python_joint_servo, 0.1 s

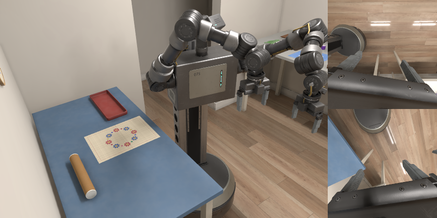R joints 152 -13 -132 89 -27 60 -155, 454 51 302, 0 0 -100, 0 100 0, 110. L joints 131 28 -128 98 -69 33 64, 540 272 203, 0 -1 -100, 100 0 0, 110. Torso joints 629. Base. Camera 1255 -560 923, -81 22 -54, 30 95 -7
right.servo_j([2.652, -0.220, -2.295, 1.558, -0.469, 1.049, -2.710])
right.gripper.move(0.110)
left.servo_j([2.290, 0.492, -2.231, 1.707, -1.208, 0.580, 1.114])
left.gripper.move(0.110)
torso.move(0.629)
base.move(0.000, 0.000, 0.000)

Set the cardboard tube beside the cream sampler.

right.servo_j([2.652, -0.216, -2.297, 1.562, -0.468, 1.047, -2.712])
left.servo_j([2.289, 0.489, -2.230, 1.706, -1.208, 0.580, 1.117])
base.move(0.001, 0.000, -0.056)
